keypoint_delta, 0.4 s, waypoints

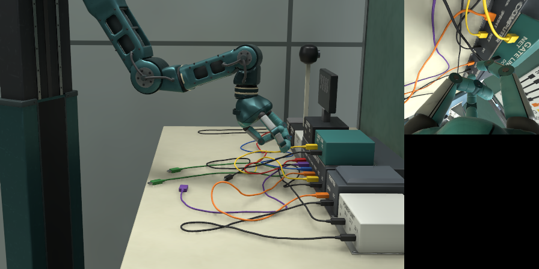R 199 365 1402, 59 76 -26, 73 -64 -21, 30, tips 0 29 106, 17 10 152, -17 10 152. Base. Camera 480, 0 23 97, 100 -1 0

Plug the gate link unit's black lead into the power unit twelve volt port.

R474520539461501457446494419t500500500i500500500m500500500 B500500500
